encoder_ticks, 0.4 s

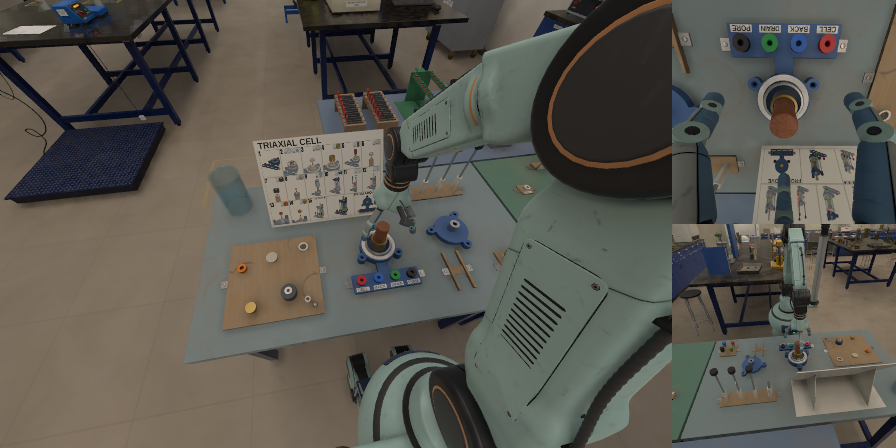R joints 0 11 118 0 45 -61, 389 -1 156, -3 0 -100, 49 87 -1, 142, tips 0 -80 147, 70 40 147, -69 40 147. Torso joints 272. Base. Camera 44 198 683, 56 -9 -82, -16 -99 0
2051,2171,3385,2052,2562,1353,142,0,-80,147,70,40,147,-69,40,147,272,0,0,2048

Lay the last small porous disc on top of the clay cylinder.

2050,2167,3384,2052,2567,1355,138,0,-74,147,65,37,147,-65,37,147,272,0,0,2048
